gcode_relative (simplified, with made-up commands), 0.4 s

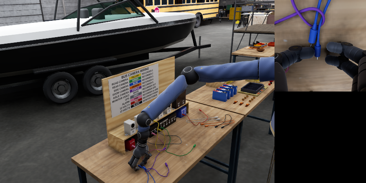R 917 -88 4, 16 -2 -99, 55 83 7, 22, tips 0 -23 159, 15 22 160, -15 21 160. Base. Camera 553 1134 1012, 26 -90 -35, -97 -26 -5

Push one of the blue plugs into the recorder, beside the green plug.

G91 G1 X-5.3 Y2.0 Z-0.1 A0.0 B0.0 C0.0 S22.7
